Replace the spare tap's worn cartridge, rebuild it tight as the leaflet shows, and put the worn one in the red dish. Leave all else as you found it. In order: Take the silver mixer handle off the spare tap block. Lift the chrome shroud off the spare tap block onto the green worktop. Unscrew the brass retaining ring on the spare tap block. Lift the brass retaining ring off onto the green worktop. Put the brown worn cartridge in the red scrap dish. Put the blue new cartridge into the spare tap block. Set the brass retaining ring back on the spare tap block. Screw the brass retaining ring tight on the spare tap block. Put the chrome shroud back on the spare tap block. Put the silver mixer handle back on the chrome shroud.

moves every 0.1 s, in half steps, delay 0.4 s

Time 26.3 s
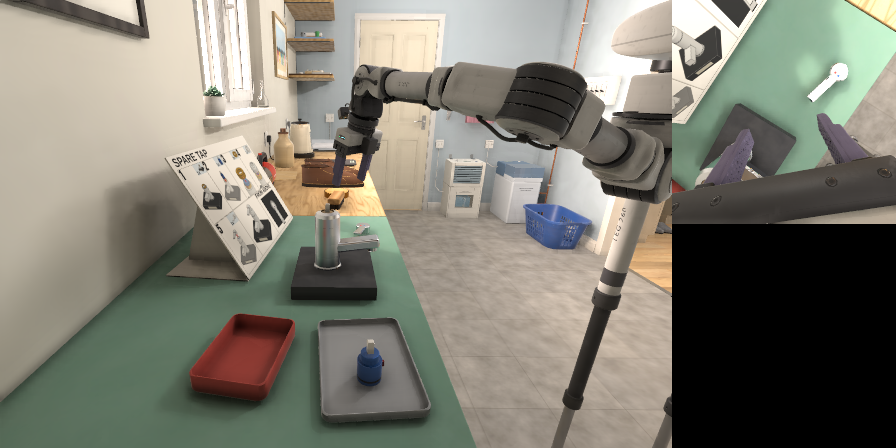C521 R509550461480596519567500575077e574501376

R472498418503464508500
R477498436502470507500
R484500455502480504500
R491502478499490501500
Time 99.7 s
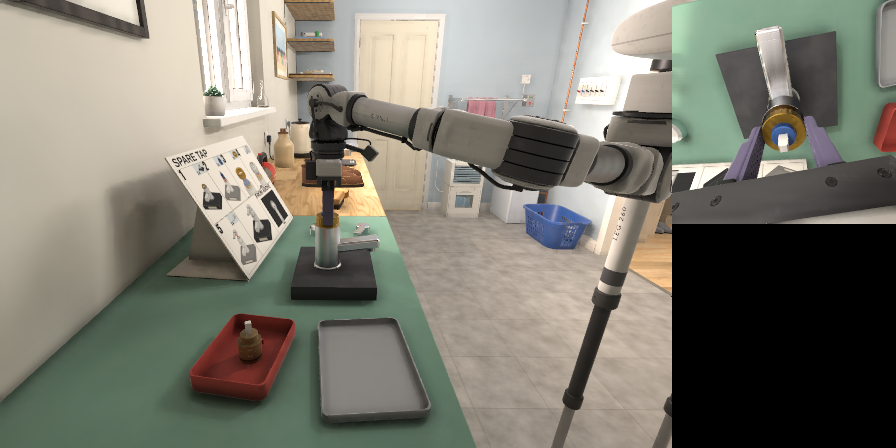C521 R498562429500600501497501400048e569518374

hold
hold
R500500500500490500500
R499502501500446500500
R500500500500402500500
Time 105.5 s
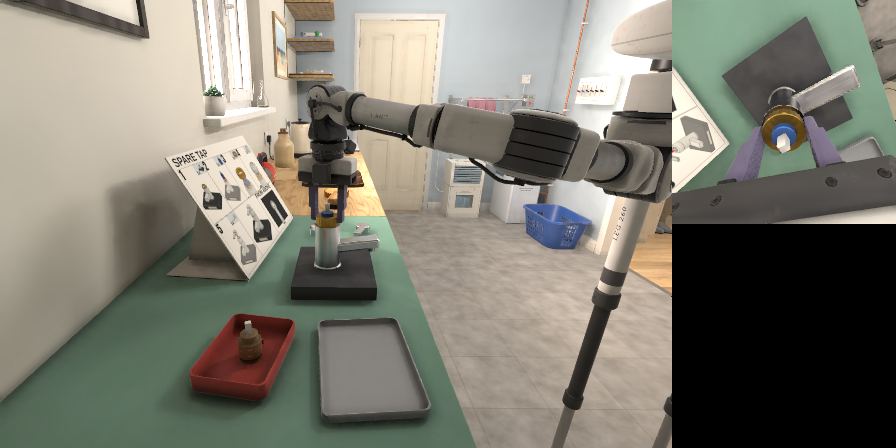C521 R498563430501600501585500448047e570516374

R500500500500564500500
R500500500500522500500
hold
hold
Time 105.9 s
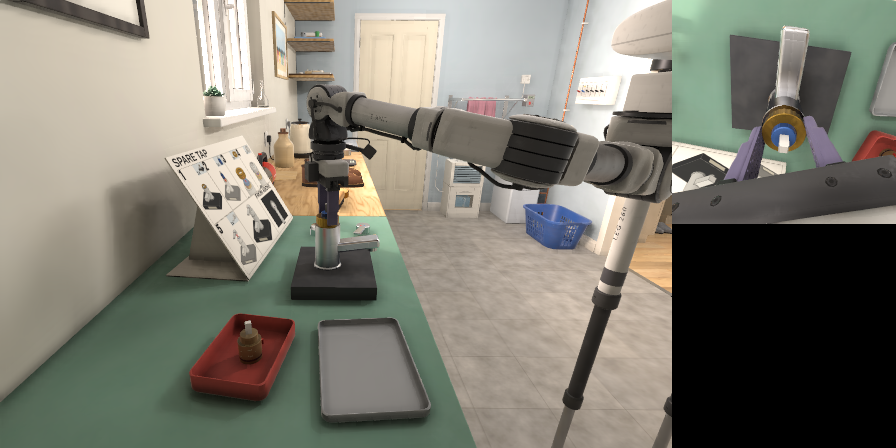C521 R498563429500600500513500401047e569518374

R500500500500500500511
hold
hold
hold
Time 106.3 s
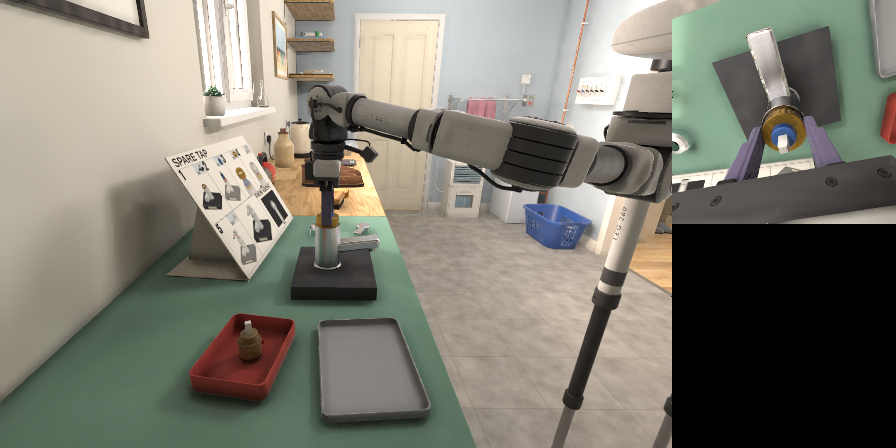C521 R498563429500600500495500400047e569518374

hold
hold
R500500500500490500500
R500500500500448500500
R500500500500406500500
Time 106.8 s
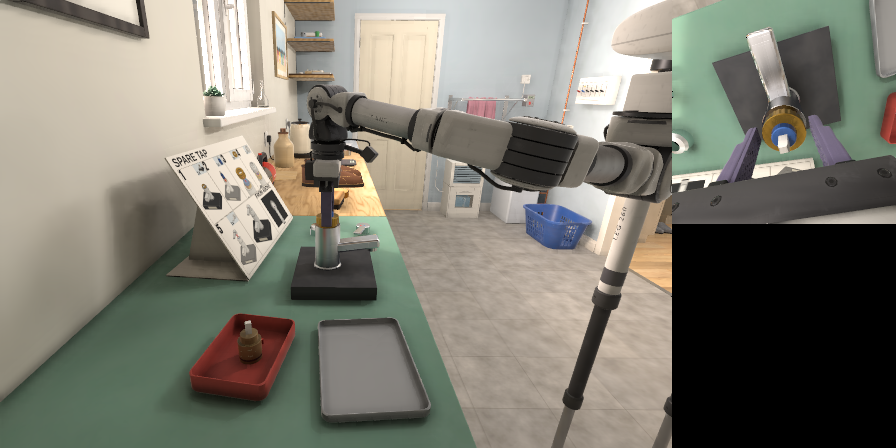C521 R498563429500600500495500400058e569518374

R500500500500388500500e499502501
R500500500500386500500
R499502499503386500500
R499500499503386500500
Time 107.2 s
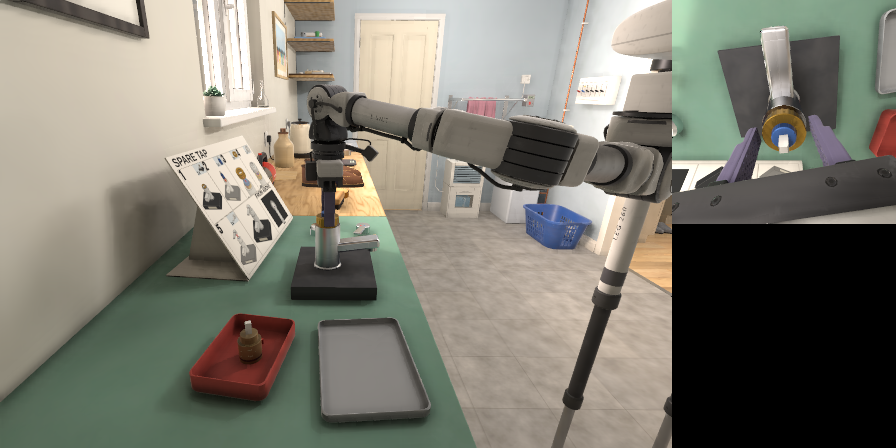C521 R498563429500600500541500409058e569517374

R500500500500386500500
R500500500500386500500
R500500500501386501500
R500500500501386501500
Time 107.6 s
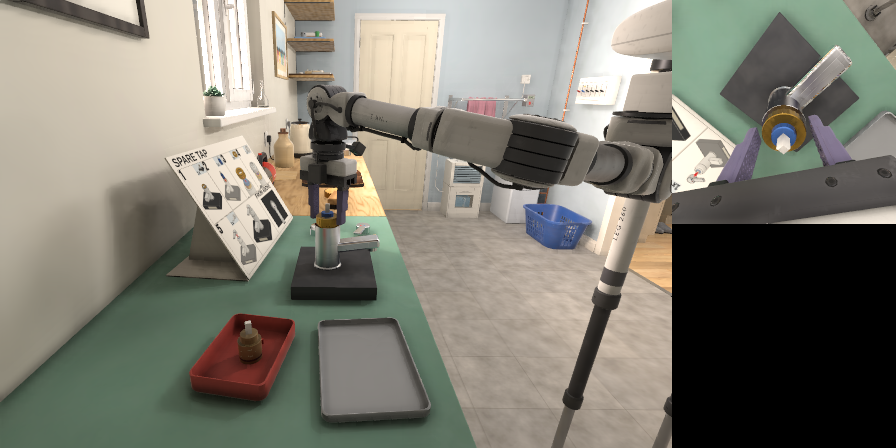C521 R498563429500600500592500461058e570517374

R500498500501386499500
R500498500501386499500
R500500500501386501500
R500500500501386501500
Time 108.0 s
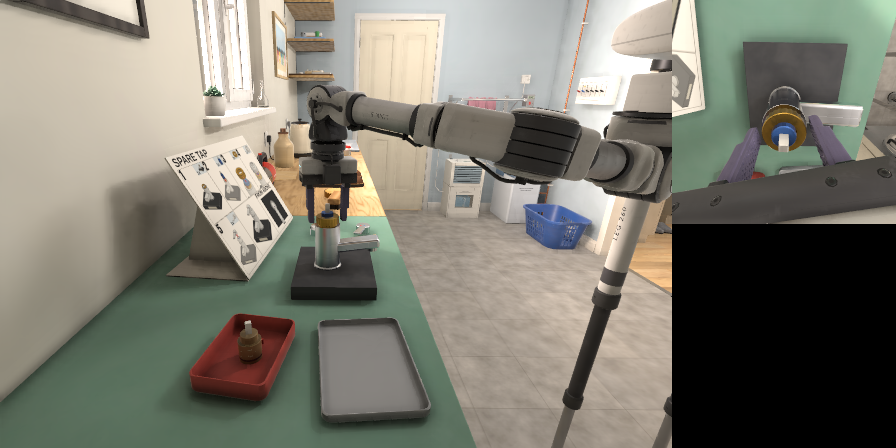C521 R498563429500600500590500544058e570514374

R500500500501386499500
R500500500501386499500
R499500499500384500500
R500500500500384500500
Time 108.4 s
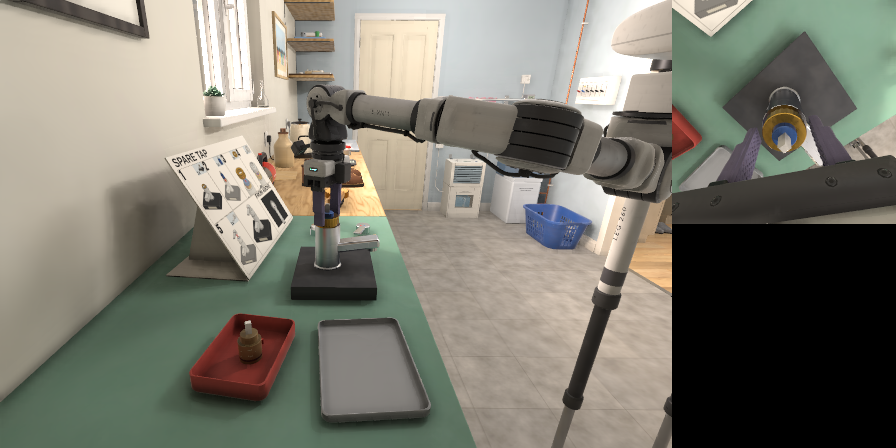C521 R498563429500600500526500597058e571512374

R499500501501386501500
R499498501501386501500
R499500499500386500500
R500500500501398499500
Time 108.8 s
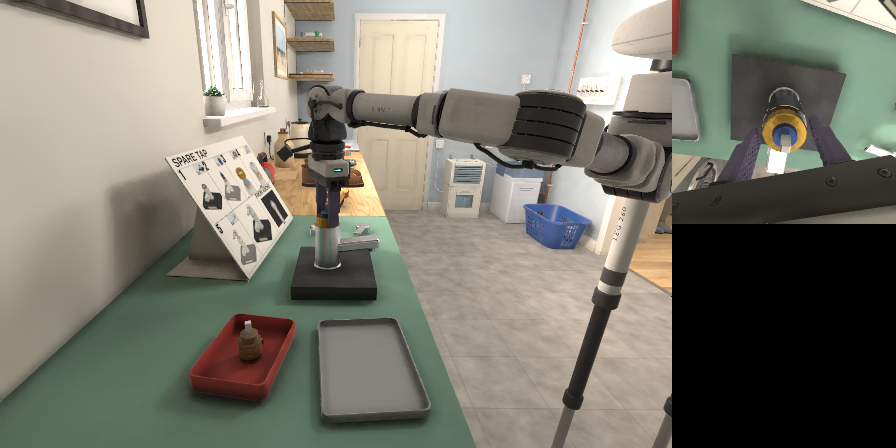C521 R498563429500600500443500582058e571509375

R500500500501438499500
R500500500500478500500
R500500500
hold
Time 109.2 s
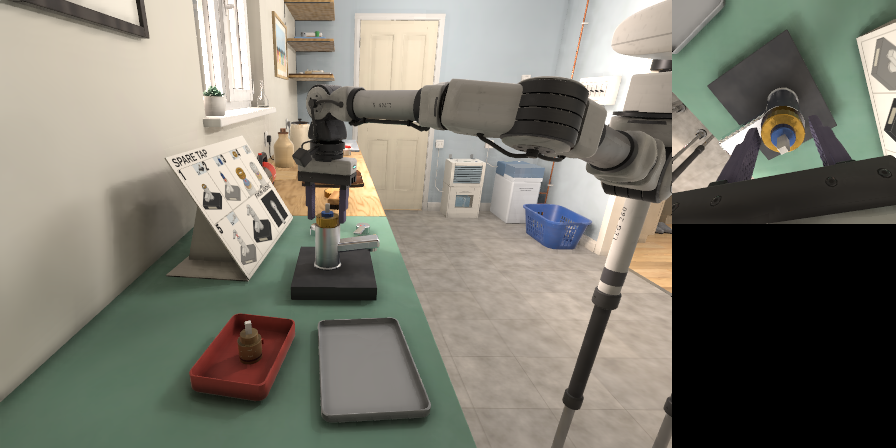C521 R498563429500600500401500515058e572505376

R500500500500502500460
R500500500500500500460
R500500500500500500460
hold
R500500500500500500460
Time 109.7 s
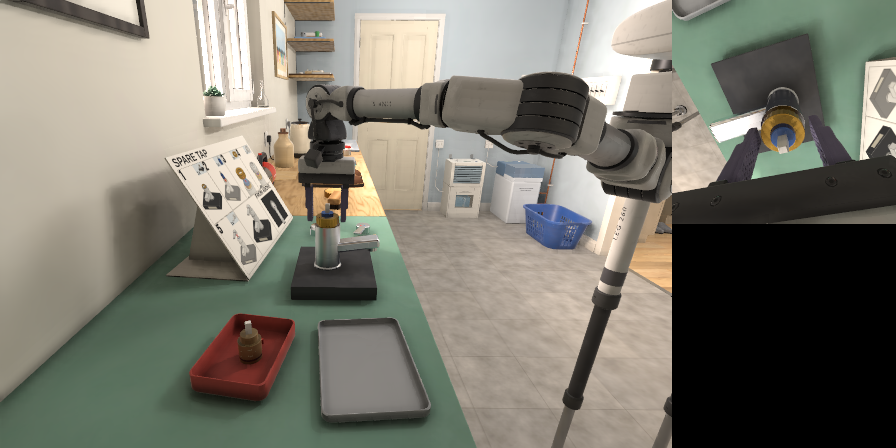C521 R498563429500600500400500505058e572505376

R497500500501500501490
R497500500501510501490
R499500499499550501490
R499500499499588501500
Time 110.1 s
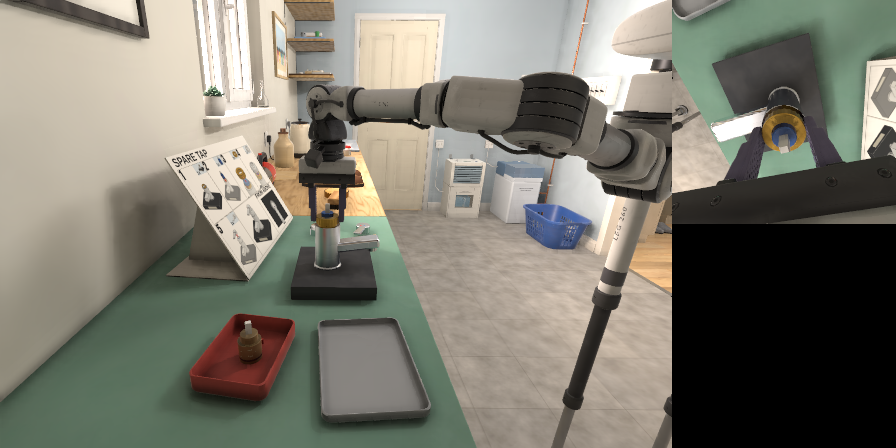C521 R498563429500600500400500505047e572505376

R499500499499604501500
R499500499499608501500
R499500499499608501500
R499500499499608501500
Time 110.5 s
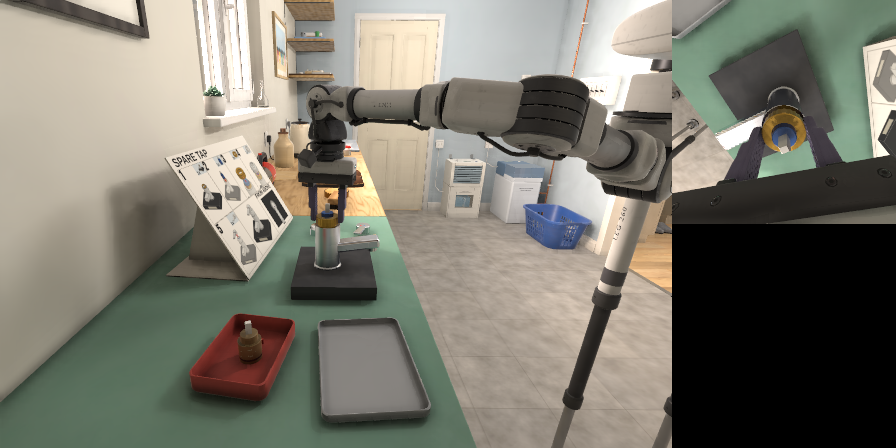C521 R498563429500600500408500539047e572506375

R500500500499608501500
R500500500499608501500
R500500500499608501500
R500500500499608501500
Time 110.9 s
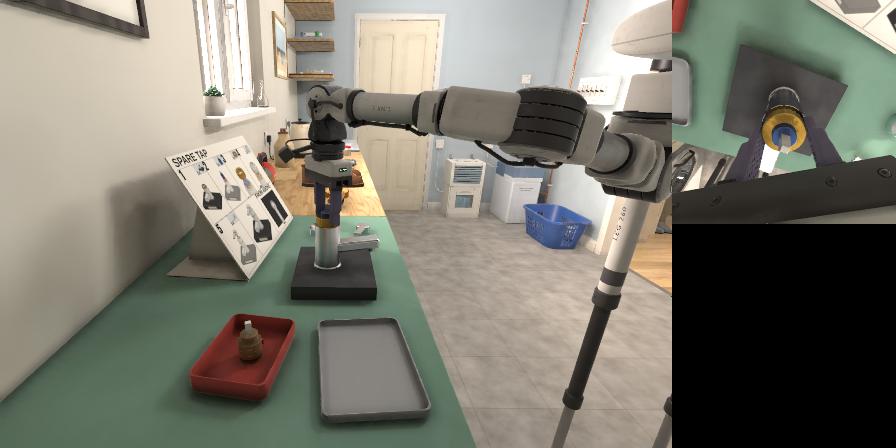C521 R498563429500600500464500593047e571509375

R501500499497608500500
R500500497497608500500
R501500499497608500500
R501500499499608501500
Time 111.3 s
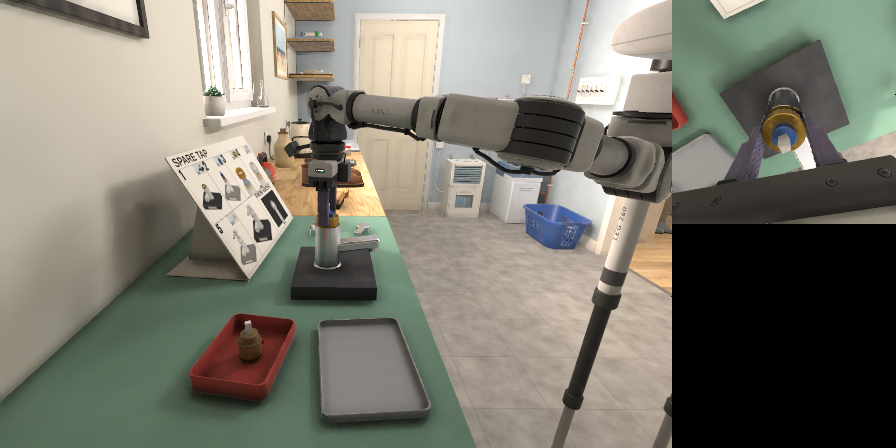C521 R498563429500600501543499590047e571512374

R501500499497608503500
R501500499497608503500
R501500499497610503500
R501500499497610503500
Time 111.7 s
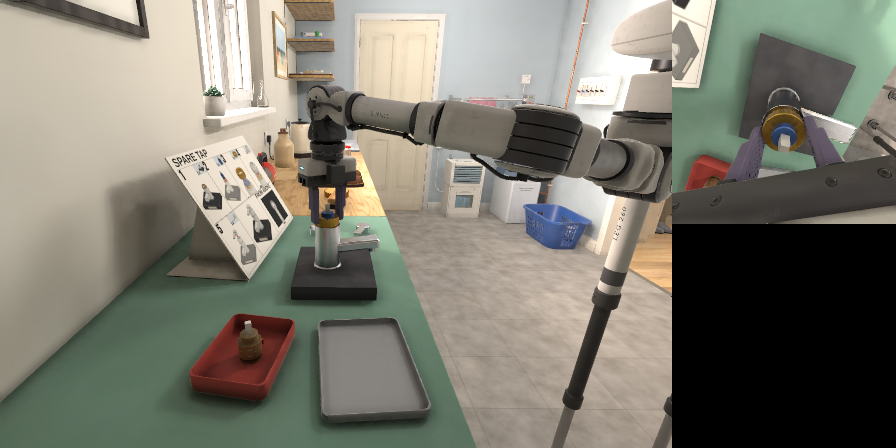C521 R498563430501600501595499531047e570514374

R501500499499608501500
R501500499499604501500
R501500499499588501500
R501500499500570500500
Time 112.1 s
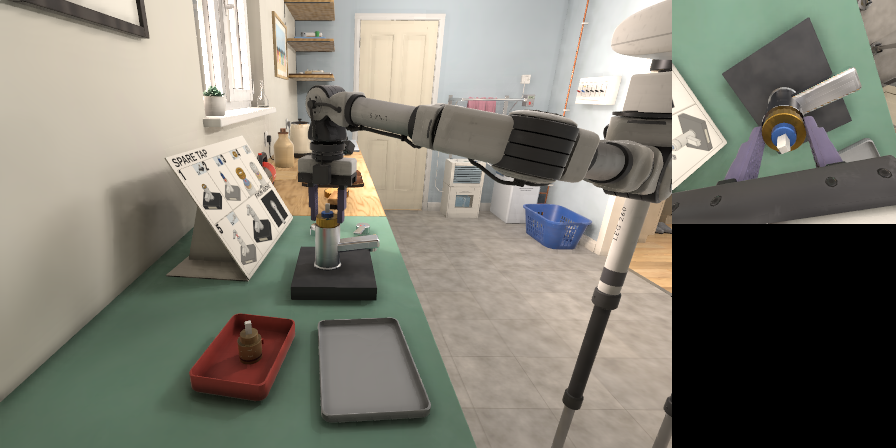C521 R498563429501600500588500452047e570516374

R501500499500552500500
R500500500500538500500
R500500500500532500500
R500500500500532500500
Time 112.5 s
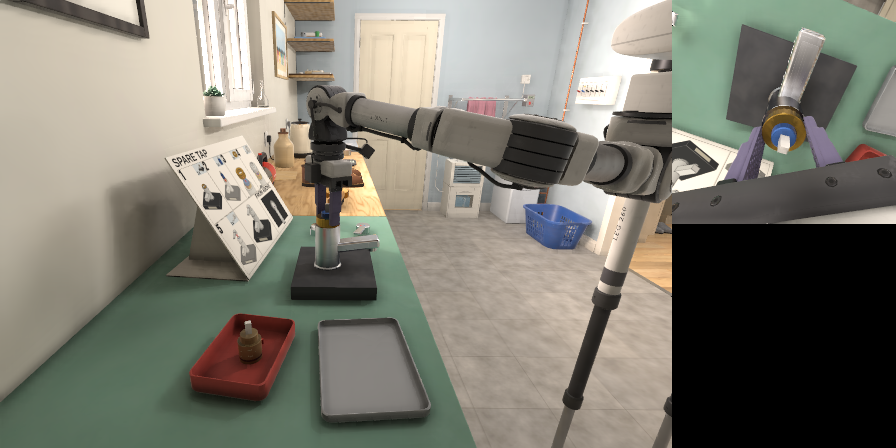C521 R498563429500600500535500407047e569517374

R501500499500534500500
R501500499500532500500
R501500499500524500500
R500500500500516500500
